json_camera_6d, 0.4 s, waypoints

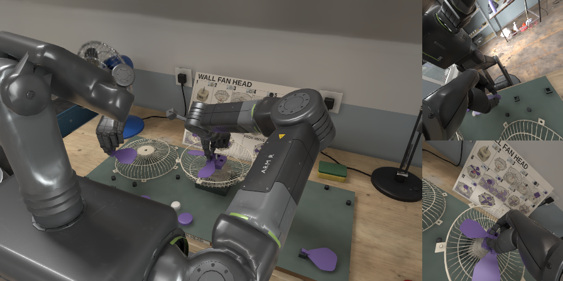R -1 43 985, -3 81 59, 45 -52 73, 2, tips 15 35 124, 16 59 126, 7 45 63, -10 43 56, -22 42 51. L -305 28 930, -2 84 54, 19 -53 83, 0, tips 15 -36 124, 17 -56 125, 6 -45 63, -10 -42 57, -22 -42 52. Base. Camera 714, -1 -83 -55
{"right": {"position": [-0.001, 0.043, 0.985], "rotation": [-0.894, -0.290, 0.343, 0.448, -0.516, 0.730], "gripper": 0.002, "thumb": [0.015, 0.035, 0.124], "index": [0.016, 0.059, 0.126], "middle": [0.007, 0.045, 0.063], "ring": [-0.010, 0.043, 0.056], "little": [-0.022, 0.042, 0.051]}, "left": {"position": [-0.305, 0.028, 0.930], "rotation": [-0.982, -0.115, 0.147, 0.186, -0.526, 0.830], "gripper": 0.000, "thumb": [0.015, -0.036, 0.124], "index": [0.017, -0.056, 0.125], "middle": [0.006, -0.045, 0.063], "ring": [-0.010, -0.042, 0.057], "little": [-0.022, -0.042, 0.052]}, "base": [0.000, 0.000, 0.000]}

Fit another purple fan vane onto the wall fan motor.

{"right": {"position": [0.001, 0.006, 0.956], "rotation": [-0.894, -0.290, 0.343, 0.448, -0.516, 0.730], "gripper": 0.011, "thumb": [0.015, 0.029, 0.124], "index": [0.015, 0.065, 0.125], "middle": [0.007, 0.044, 0.069], "ring": [-0.010, 0.042, 0.060], "little": [-0.022, 0.041, 0.055]}, "left": {"position": [-0.253, -0.046, 0.893], "rotation": [-0.996, 0.009, -0.085, -0.076, -0.555, 0.828], "gripper": 0.000, "thumb": [0.017, -0.050, 0.119], "index": [0.019, -0.041, 0.119], "middle": [0.006, -0.045, 0.063], "ring": [-0.010, -0.042, 0.057], "little": [-0.021, -0.041, 0.052]}, "base": [0.000, 0.000, 0.000]}
